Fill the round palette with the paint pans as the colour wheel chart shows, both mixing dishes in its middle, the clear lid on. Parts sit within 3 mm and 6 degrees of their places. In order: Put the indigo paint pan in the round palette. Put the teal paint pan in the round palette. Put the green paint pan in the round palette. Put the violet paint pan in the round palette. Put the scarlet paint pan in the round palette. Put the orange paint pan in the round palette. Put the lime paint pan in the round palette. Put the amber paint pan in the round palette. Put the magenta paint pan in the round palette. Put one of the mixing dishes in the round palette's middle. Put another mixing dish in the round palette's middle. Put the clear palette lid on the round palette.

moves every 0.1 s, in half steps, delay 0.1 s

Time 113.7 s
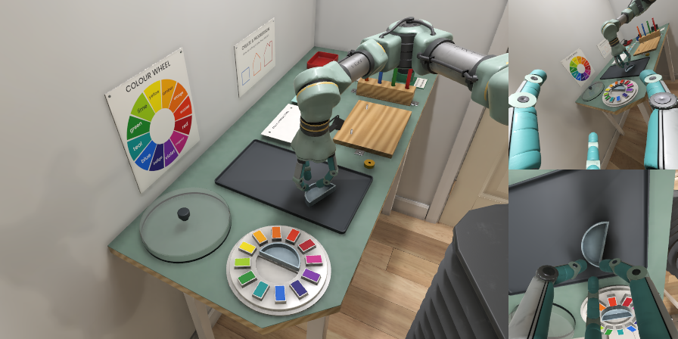C541 R526645411500600501529501404023t500481647i517510646m483510647e583582451 L513600283477507597597504523142t500582647i571459647m429459647e576637198

R520502531
R511504516
R505504505
R502502502500498500500
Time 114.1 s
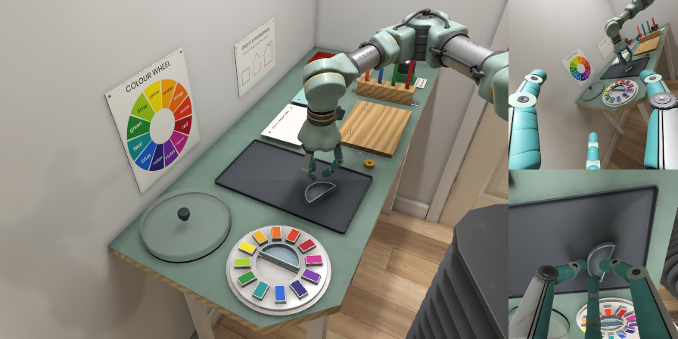C541 R530646418500600500538500407023t500481647i517510646m483510647e590580453 L513600283477507597597504523142t500582647i571459647m429459647e576637198

hold
hold
hold
R502514498
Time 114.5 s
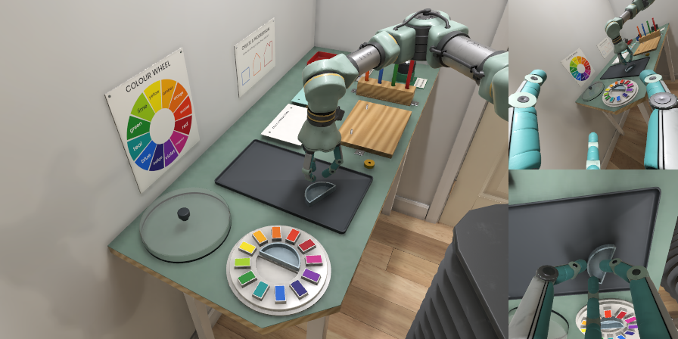C541 R530646419500600500539500408023t500481647i517510646m483510647e591580453 L513600283477507597597504523142t500582647i571459647m429459647e576637198

R502532498502498502500
R502548498
R502552498t500505500i497498500m504498500
R502542500i496498500m504497500
